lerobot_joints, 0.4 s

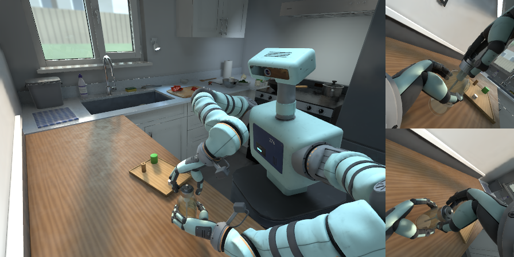R joints 127 8 -78 70 129 -134 165, 472 144 137, 0 0 -100, 86 -51 0, 46, tips 12 10 104, 20 68 105, 5 69 105. L joints -55 138 35 120 83 48 72, 472 150 79, 0 -99 -17, -100 0 0, 48, tips 13 -9 104, 18 -69 105, 3 -70 106. Torso joints 188. Base. Camera 585 565 525, -26 -87 -42, -96 28 2
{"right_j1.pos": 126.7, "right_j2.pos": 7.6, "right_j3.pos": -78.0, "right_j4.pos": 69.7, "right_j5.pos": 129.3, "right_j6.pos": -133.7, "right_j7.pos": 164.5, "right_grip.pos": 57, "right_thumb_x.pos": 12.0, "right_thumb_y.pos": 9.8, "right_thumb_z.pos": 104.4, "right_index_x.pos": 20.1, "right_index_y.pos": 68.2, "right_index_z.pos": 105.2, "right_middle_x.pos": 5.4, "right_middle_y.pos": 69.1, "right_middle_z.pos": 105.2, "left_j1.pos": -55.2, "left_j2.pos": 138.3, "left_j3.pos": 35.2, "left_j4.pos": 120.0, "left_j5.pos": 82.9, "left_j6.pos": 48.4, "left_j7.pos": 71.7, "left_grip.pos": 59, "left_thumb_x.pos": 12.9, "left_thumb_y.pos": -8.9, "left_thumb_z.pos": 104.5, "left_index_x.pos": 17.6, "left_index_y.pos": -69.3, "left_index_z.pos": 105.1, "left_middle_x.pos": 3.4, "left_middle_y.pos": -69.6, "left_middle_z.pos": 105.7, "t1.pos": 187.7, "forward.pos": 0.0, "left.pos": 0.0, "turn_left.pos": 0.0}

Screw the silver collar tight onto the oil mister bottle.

{"right_j1.pos": 114.6, "right_j2.pos": 15.5, "right_j3.pos": -65.2, "right_j4.pos": 86.2, "right_j5.pos": 106.4, "right_j6.pos": -122.1, "right_j7.pos": 130.5, "right_grip.pos": 58, "right_thumb_x.pos": 12.0, "right_thumb_y.pos": 9.4, "right_thumb_z.pos": 104.4, "right_index_x.pos": 20.1, "right_index_y.pos": 68.4, "right_index_z.pos": 105.2, "right_middle_x.pos": 5.7, "right_middle_y.pos": 69.1, "right_middle_z.pos": 105.2, "left_j1.pos": -54.7, "left_j2.pos": 138.0, "left_j3.pos": 35.1, "left_j4.pos": 120.2, "left_j5.pos": 83.1, "left_j6.pos": 47.9, "left_j7.pos": 71.9, "left_grip.pos": 41, "left_thumb_x.pos": 13.0, "left_thumb_y.pos": -43.9, "left_thumb_z.pos": 94.7, "left_index_x.pos": 16.8, "left_index_y.pos": -45.9, "left_index_z.pos": 100.3, "left_middle_x.pos": 3.4, "left_middle_y.pos": -55.8, "left_middle_z.pos": 102.8, "t1.pos": 185.4, "forward.pos": 0.0, "left.pos": -0.1, "turn_left.pos": 0.0}
